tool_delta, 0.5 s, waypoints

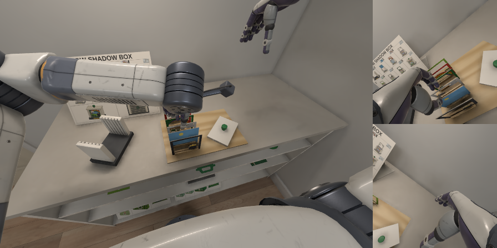R 219 126 463, 0 100 0, -26 0 96, 96, tips 15 -12 123, 21 106 124, 4 106 125, -13 107 122, -28 104 102. L -18 318 295, 0 100 0, 26 0 -97, 26, tips 15 -26 124, 24 -67 125, 7 -68 125, -10 -40 66, -21 -39 59. Base. Camera 473, 0 75 67, 100 0 0

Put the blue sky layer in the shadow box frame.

R501500500 L506504504500500500495t500495500i500506500m500505500r500500500l501500500 B500500500
